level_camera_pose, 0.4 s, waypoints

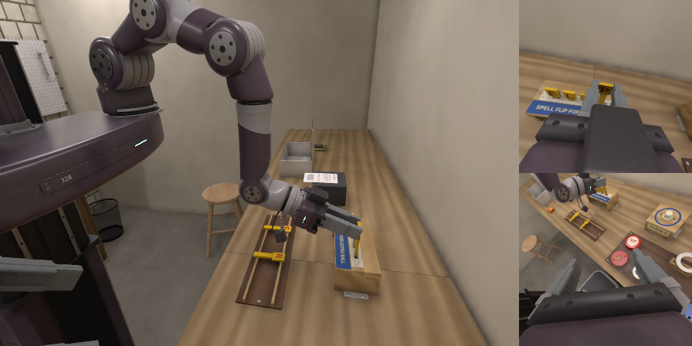R -202 225 187, 58 62 53, 59 13 -80, 94. L 179 343 469, 90 37 -21, -23 0 -97, 26. Base. Camera 481, -2 40 91, 100 6 0
R449556297558562553559513420094 L545586367590537479477500403026 B500500500

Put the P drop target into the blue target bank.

R450556297558562553559512420094 L545591367590539479477500403000
